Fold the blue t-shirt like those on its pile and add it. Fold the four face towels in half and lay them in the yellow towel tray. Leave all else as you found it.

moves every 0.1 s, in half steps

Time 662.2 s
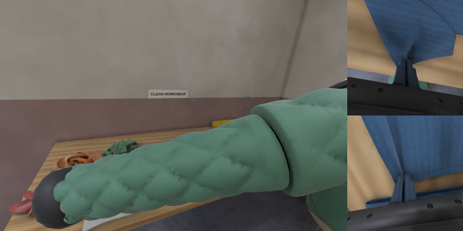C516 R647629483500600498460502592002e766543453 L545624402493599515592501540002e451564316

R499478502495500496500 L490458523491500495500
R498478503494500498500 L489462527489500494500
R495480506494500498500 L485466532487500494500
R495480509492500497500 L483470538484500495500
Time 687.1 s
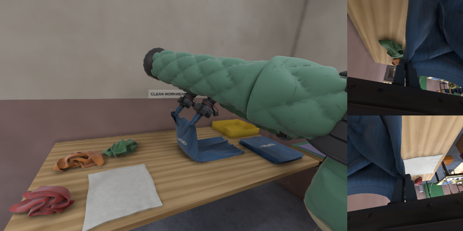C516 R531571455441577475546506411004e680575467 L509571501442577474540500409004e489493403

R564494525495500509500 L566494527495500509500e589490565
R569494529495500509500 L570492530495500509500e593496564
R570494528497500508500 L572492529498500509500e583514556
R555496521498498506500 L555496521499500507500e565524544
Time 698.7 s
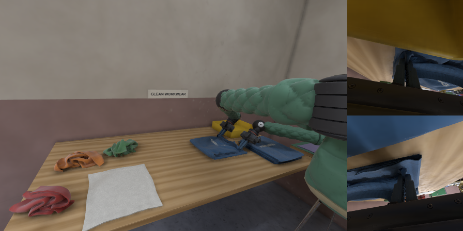C516 R626625497437573473540500408004e776585460 L603625545442578475540500408013e576532456

R509496489500500497500 L498496509
R512492492501500496536 L501492508501500498516
R520484498502500494500 L508482509502500497500
R525474504503500492527e511476512 L515472510503500492504
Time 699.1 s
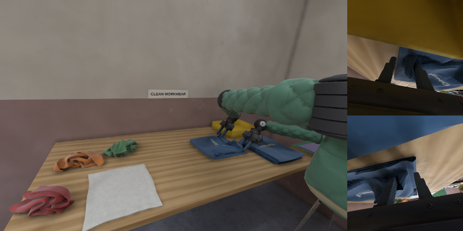C516 R630623496440575473540500408044e778583460 L605623548444579475540500408044e578533457

R522466505505500491500 L518462507506500489500
R517464504506500489505 L515460504506500489505
R509464502506500487500 L513464503506500487500e506490502
R502464501508500483504 L512466502507500485504e497488500
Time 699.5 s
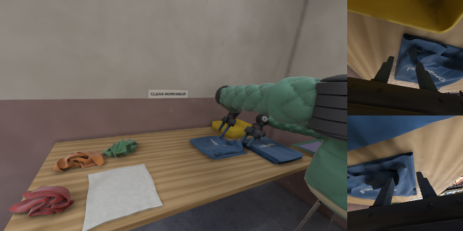C516 R633616497447581477540500408053e780577463 L608615550451585479540500408053e574527457

R500466500508500481500 L507466501508500483500e486492499
R500466500509500479503 L508468496508500481503e478492495
R498466499512500476500 L507466495509500479500
R497464500512500472503 L505464497512500476503
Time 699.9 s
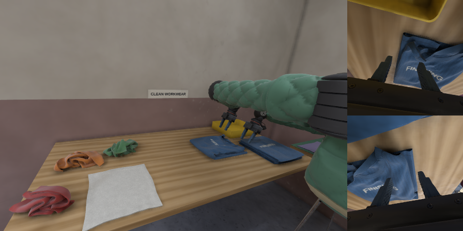C516 R633609498461591483540500408059e775572470 L610608550464592485540501408059e564521456

R498466499512498469500 L505468494511500473500
R497464500514498470500 L503468492511500473500
R497470500513500474500 L502474494509500479500
R499476502509502479500 L502478494505500484500
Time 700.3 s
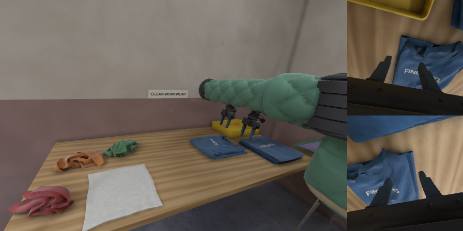C516 R633603498481598492540500408059e766569478 L611603549481598492540500408059e550519452

L504486495503500490500
hold
hold
R500496497
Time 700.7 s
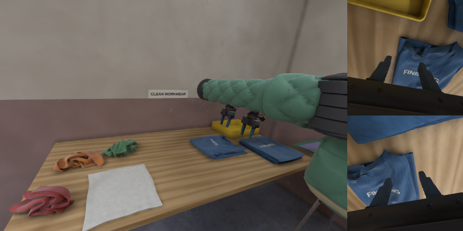C516 R633602499484598493540500408059e764568480 L611602549484598493540500408059e548519451

hold
hold
L497496498
R497498498 L497496498
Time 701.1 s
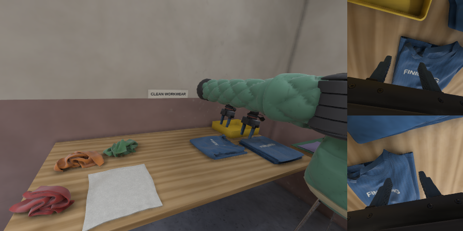C516 R633602499484598493540500408059e764568480 L611602549484599493540500408059e547519451

L498496496
R498496496
hold
hold
R500500497501498498500 L491502493501500498500
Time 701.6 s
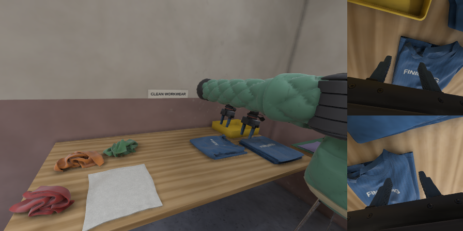C516 R633602498484598493540500408059e764568480 L611602549484598493540500408059e547519451

R500502497502498497500 L480508489502500497500e497512500
R498504496502500497500e492504504 L471514485502500494500
R498506496504500498500 L468518482502500494500
R498506496505500497500 L468520485503500492500
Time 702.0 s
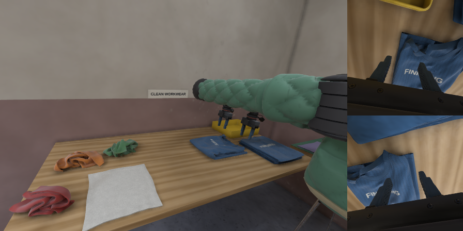C516 R633603498486599495540501409059e763568480 L605605547487599495540500408059e541520448

R499508494504500495497 L471526485503500492500
R498506496504500498497 L477526487502500494500
R501506496504500498500 L480526489502500494500
R501508496504500495500 L486528492505500494500
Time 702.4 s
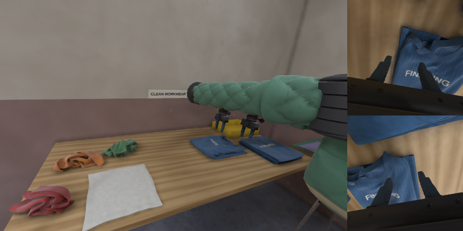C516 R633606498488599498540503409056e762569480 L600612544493600497540500408059e534525445

R499506494504500495500 L488530493505498494500
R497506495504500498500 L494534495502500494500
R498506496504500498500 L498538496502500494500
R501508496504500498500 L500538497503500492500
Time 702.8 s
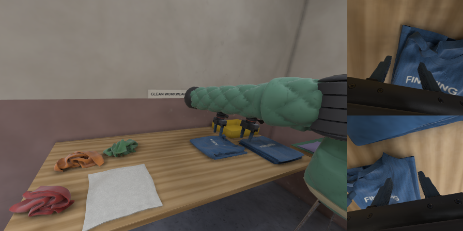C516 R633608497490600500540504409056e761570480 L599620544497600499540500408059e531531443

R499508494505500497497 L497534498e514532501
R499506494504500495500 L504522501502500497500e524522509
R501506496502500497500 L516508505
R501506496504502498500 L530502511
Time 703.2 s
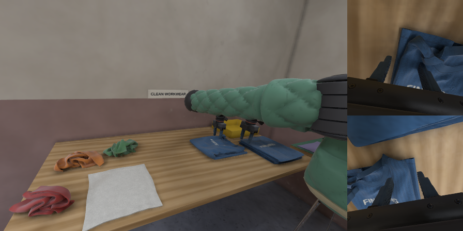C516 R633610497493600503541506409053e761570480 L600626545500600500540500408059e533534443

R501506496505502497500 L540500517
R500506497 L543498519
R500508497 L542498521
R498508496501500498497 L541498520
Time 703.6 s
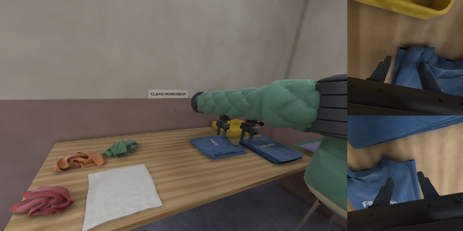C516 R633612497494600505540507409053e760571480 L609627549500600500540500408059e542536446

R498506496504500498500 L542498518e568512526
R499504494 L531498512
R501504496503500500500 L521494509500500500497
R500504497 L510486503498500499497
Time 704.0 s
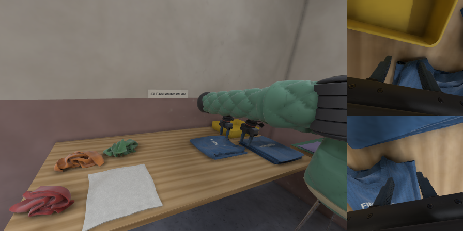C516 R633614496495600507540509409050e760572480 L617627553500600500540500409056e550536450

R498506496503500500500 L500478497498500499494
R498504496504500498500 L489464494497500498500
R498504496 L486456492492500497496
R500502497 L485458490492500497500
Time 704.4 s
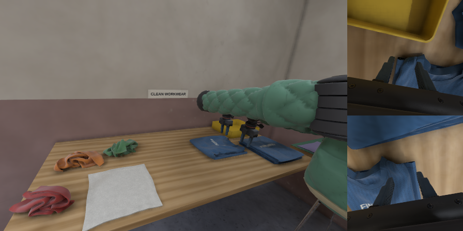C516 R633616496496599509540510409050e760573479 L615620553502600496540496409046e549534450

R500500497501500498500 L489468491494500498500
R500498497 L492480494
R500498497
hold
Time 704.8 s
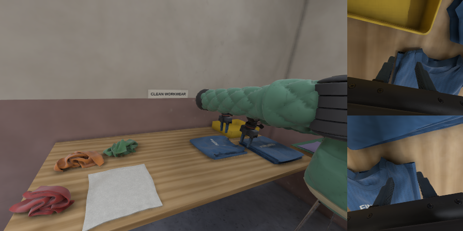C516 R633616496497599510540510409050e760573479 L614616552502600494540493409046e547532449

hold
R500504497502500501500 L493504492498500499500
R499512494502500501503 L487512490497500498500e517516504
R499522494502500501500 L486522489495500496500
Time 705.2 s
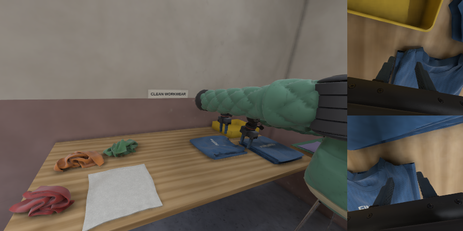C516 R633618496496599510540511409053e760573479 L612618551504600492540491409046e546533449

R501528496503500502500 L486528489494500495500
R501534496 L487536490
R500534497e499510494 L494532495
R500528497e498506499 L498526496
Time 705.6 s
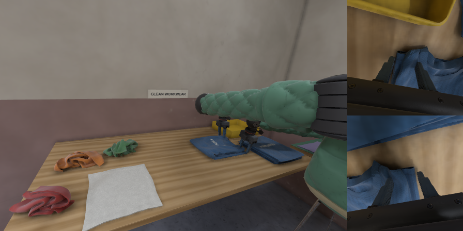C516 R634626496495599511540512409053e761576477 L611626550506599489540488409046e547538448

R500518497 L498518496
R500508497 L497508498
hold
L500496497
hold
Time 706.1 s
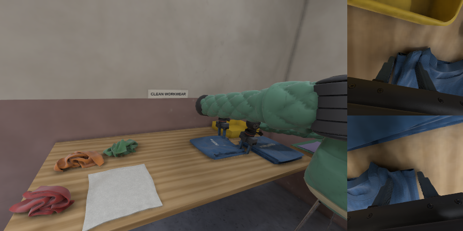C516 R634628495495599511540513409053e761576476 L611629550506599489540488409046e547540448

hold
hold
R500498500
L500496497
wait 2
R500498497 L500498497
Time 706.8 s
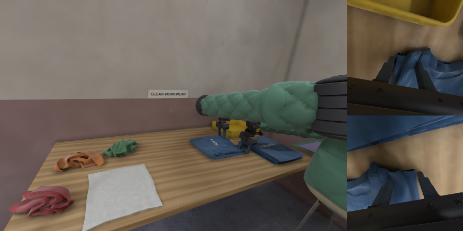C516 R634629496495599511540512409053e761576476 L611629550505599489540488409046e548540448

R500500497 L500502497
R500502497 L500504497
R498504499 L501502496
R498504499 L501502496
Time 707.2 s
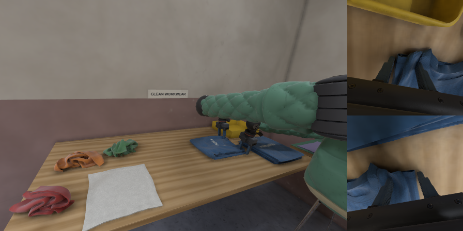C516 R634630496495599511540513409053e762577476 L611630550505599489540488409046e548541448

R500502497 L501504496
R500502497 L501504496
R498504499 L500504497
hold
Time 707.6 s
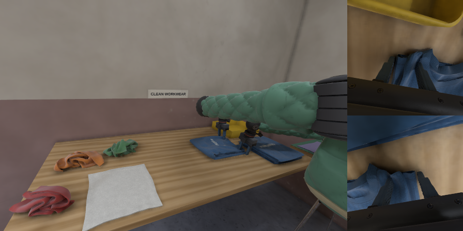C516 R634631496495599512540513409053e761577476 L611631550505599489540488409046e548541448

L501502496
R498502499
L500504497
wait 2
R498504499500500500493 L499502494500500500495
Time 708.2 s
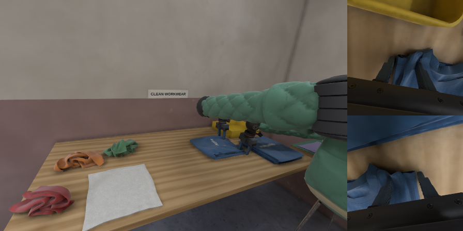C516 R634631496495599511540512409053e761577476 L611631550506599489540488409046e549542448

R497502500 L501502493
hold
R497502500 L500504497
R498502499500500500493 L501504496502500501493
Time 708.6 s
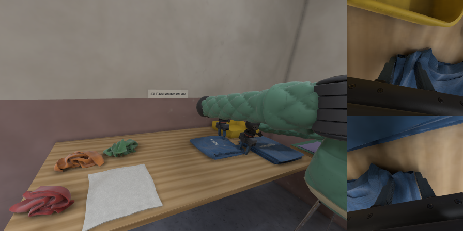C516 R633631497495599512540513409046e761577476 L611631549506599488540487409041e549542448

hold
R498504499498500499500 L498502496
hold
R498502499498500499494 L501504496503500500495
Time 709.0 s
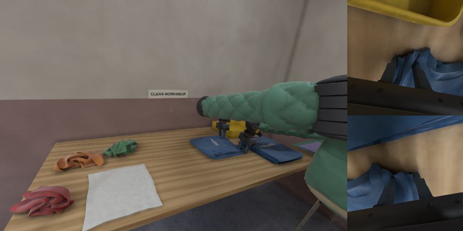C516 R633631497495599512540513409039e761577476 L611631549505599488540487409034e549542448

hold
R498504499 L499502494
hold
R500504497498500499494 L500504497500500500494
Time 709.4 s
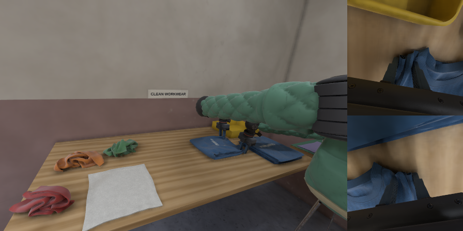C516 R633631497495599512540513409033e761577476 L611631549505599489540488409029e548541448

R498502499 L499504494
R498504499
hold
R500504497500500500494 L498502496502500501495
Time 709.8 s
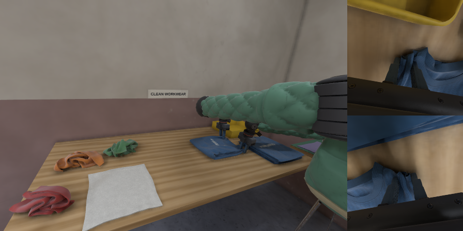C516 R633630498495599511540513409027e761577476 L611631548505599488540487409024e548542448

R498504499 L499502494
R498504499
L500504497
R500504497498500499494 L498504496501500498494
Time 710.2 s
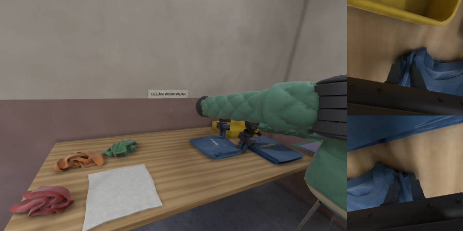C516 R633630498494599512540513409022e761577476 L612630548505599489540488409020e548541448

R498502499 L499504494
R498504499
R498504499 L498504496
R498504499498500499493 L498504496502500501494
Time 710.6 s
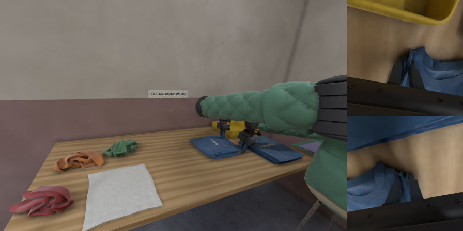C516 R633630499494599512540513409017e760577476 L612630548506599489539487409015e547542447

R497504500 L499504494
hold
R498502499 L500502497
R498502499500500500495 L501502496500498500496
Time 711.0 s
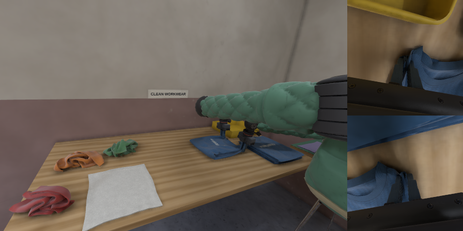C516 R632630499494599511540513409012e760577477 L612630547505599489539488409010e547541447

R499504502 L499504494
L499504494
R498502499
R497502500 L499504494
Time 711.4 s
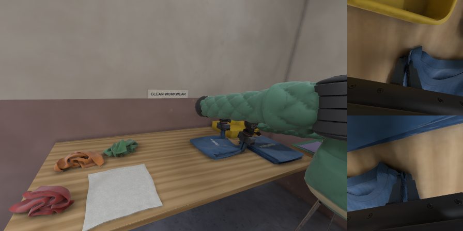C516 R632630499494599511540513409009e760577477 L612630547505599489540488409008e547541447

L501502493
R497502500 L501504493
hold
hold
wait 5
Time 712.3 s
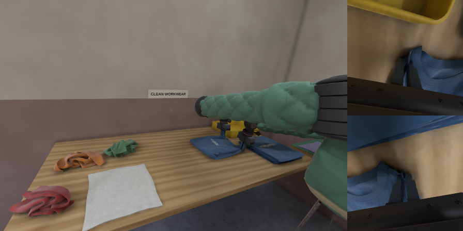C516 R632630500494599511540513409009e760577477 L612630547505599489540488409008e547541447

R497490498499500494500 L498492493502500497500
R494478498499500492500 L495478493507500495500
R490462497499500489500 L491460493509500495500
R489450491498500486500 L491446493511500493500
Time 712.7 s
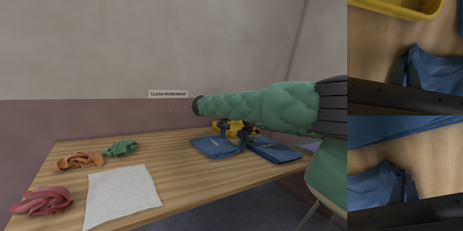C516 R631626500500599510540509409007e756576479 L611626546507599493540490409008e541540445

R489444491500502484500 L491442493510500490500
R491442493500502484500 L489442491510500490500e472484490
R491442493500500487500 L489442494510500490500e473484489
R491444493500500487500 L491442495509500492500e477488490
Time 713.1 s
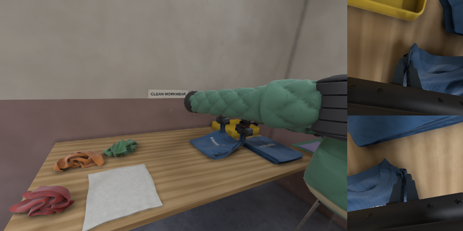C516 R629614499510599510541505409007e748573484 L609614545514599501539495408008e530534441

R492444494500500487500e460476527 L491444495509498492500e479490491
R489444494500500487500e461460533 L491442495509498492500
R491444493500502487500e464444538 L489444494507500491500
R491444493502502488500e470438538 L492444494507500491500
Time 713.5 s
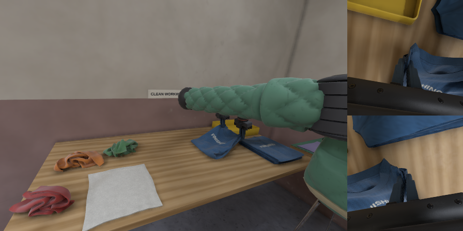C516 R627602498520598510540501408007e741564492 L607602544521598507540498408008e523530438

R492454494501500493500e476450527 L492454494505500494500
R494464495499500494500e482464519 L495462496504500495500
R500482497e488486508 L498482496
R500492497e490498503 L500494497
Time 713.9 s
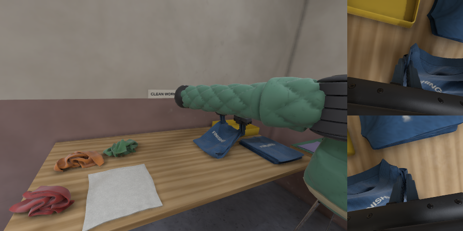C516 R626595497524597510540500408007e738555496 L606595544524596510540500408008e519528436

hold
hold
hold
hold
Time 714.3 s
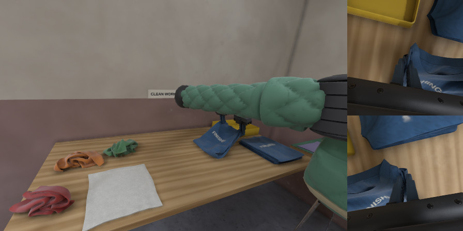C516 R626595497524597510540500408007e738555496 L606595544524597510540499408008e519528436

hold
R498498496
L500498497502500501500
hold
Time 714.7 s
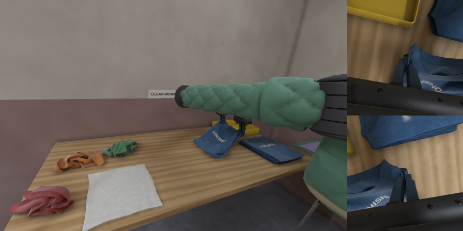C516 R626595497524597510540500408007e738555496 L606595544524597510540500408008e519528436

hold
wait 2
R500492497 L497492498
R500484497e494490501 L497484498e512502507
R498476496e494478501 L500474497e512490507
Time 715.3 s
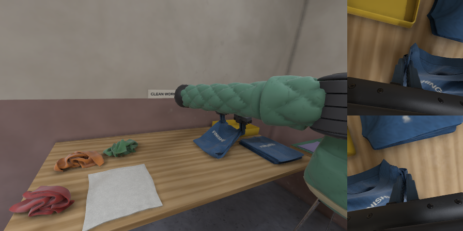C516 R626593497524597510540500408007e738554496 L606593544524597510540500408008e519527436

R498466496e494470501 L501464496e514476508
R501456496e494466501 L500456497e512472507
R501446496e493462502 L498446499e512470507
R498454496e493466502 L500454497e512472507
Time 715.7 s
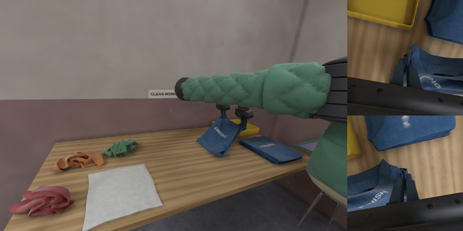C516 R626583497524597510540500408007e738546496 L606583544524597510540500408008e519519436

R497464498e493470499 L500464497e512476507
R498464499e494468498 L498464499e515476507
R500456497e494460501 L498454499e512468507
R499458494e494462501 L500456497e512470507
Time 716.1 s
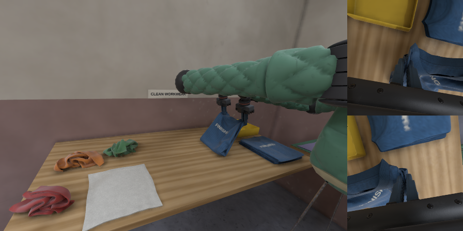C516 R626575497524597510540500408007e737538496 L606575544524597510540500408008e519510436

R498456496e494464501 L499456494e512470507
R500458497e494464501 L498458496e512472507
R500460497e494466501 L498460499e514474508
R498464496e493470499 L500464497e515476507
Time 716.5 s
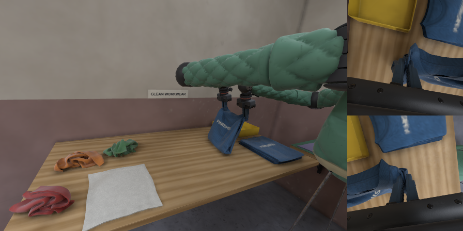C516 R626567497524597510540500408007e738529496 L606567544524597510540500408008e519502436

R498460496e493466499 L500460497e514472508
R500458497e494464501 L498458496e514472508
R500460497e494466501 L498460496e514474508
R498460496e494466501 L500460497e514474508
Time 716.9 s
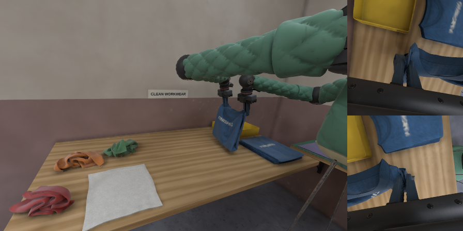C516 R626559497524597510540499408007e738521496 L606559544524597510540500408008e518494435

R498460496e493464499 L500458497e514472508
R498458496e493462499 L500458497e514470508
R498454496e494460501 L500454497e514468508
R500456497e494462501 L498454496e514470508
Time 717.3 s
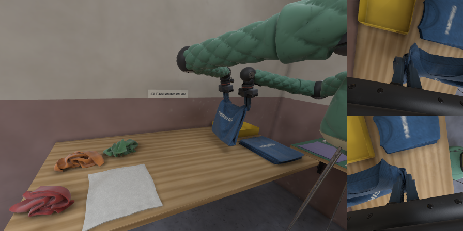C516 R626550497524597510540500408007e737512496 L606550544524597510540500408008e519485436

R500462497e494466501 L498462496e514474508
R498470496e493470499 L500470497e517478508
R498480496e494478498 L500480497e517486508
hold
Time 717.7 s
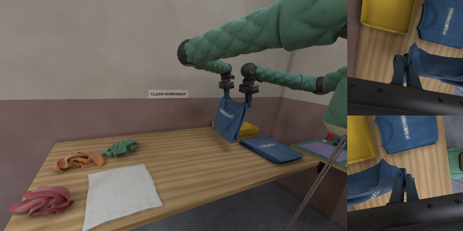C516 R626545497524597510540499408007e738505496 L606545544524597510540500408008e519478436

hold
hold
hold
hold
hold
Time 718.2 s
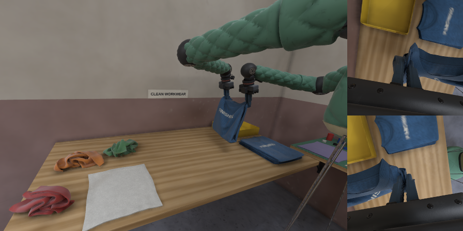C516 R626545497524597510540499408007e738505496 L606545544524597510540500408008e519478435

hold
hold
R501496496 L500494497
R511494496500496500500e511478506 L503492492500496500500
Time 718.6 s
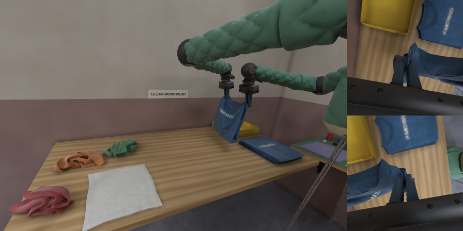C516 R626545497524597510541499409007e738505496 L606545544524597510540500408008e519478436

R525490494500490500500e528452510 L508490486500490500500
R540484491500486503500e545432508 L516486480500484503500
R553482488499482504500e561442497 L522482472499482504500
R558482488498480503500e564466487 L526482470498480503500
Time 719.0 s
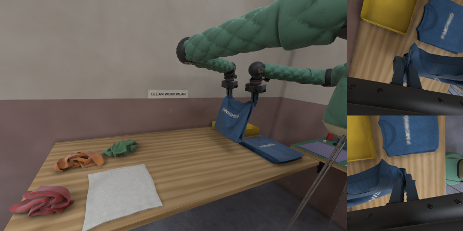C516 R637543496521597513551500414007e749493496 L610543540521597512551500414008e518476435

R557484489498480503500 L526484470498480503500
R554486490498480503500 L526484470499480504500
R554490490496480502500 L525488469499480502500
R554490490497480500500 L525490469499480502500
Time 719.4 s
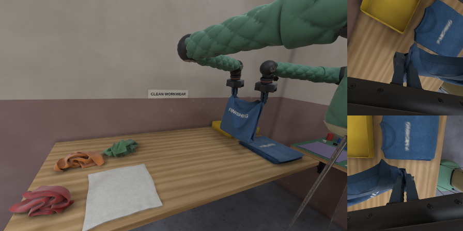C516 R649541494517598514564500423007e764489491 L617540533517598514564500423008e518473436

R557490489497480500500 L527492466496478502500e517498511
R558492488498480503500 L533492462496478502500e518496512
R561492487498480503500 L534492461498480503500e520496513
R561492487496478502500 L535492459498480503500e520496513
